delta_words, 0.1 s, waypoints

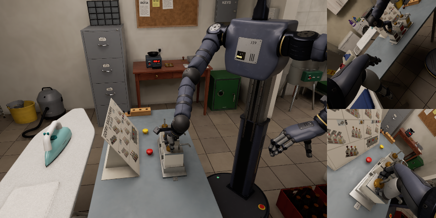R 20 658 857, 0 100 0, -30 0 95, 25, tips 14 27 124, 24 67 125, 6 66 125, -10 42 56, -22 42 51. L 429 480 588, 0 100 0, 97 0 -25, 96, tips 15 12 123, 21 -106 124, 4 -106 125, -13 -107 122, -28 -104 102. Base. Camera 807, -1 46 89, 100 2 0

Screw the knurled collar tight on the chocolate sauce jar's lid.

R right 0 ccw 1 close 14t501502500i500499500m500500499r500500500l501499501 L right 0
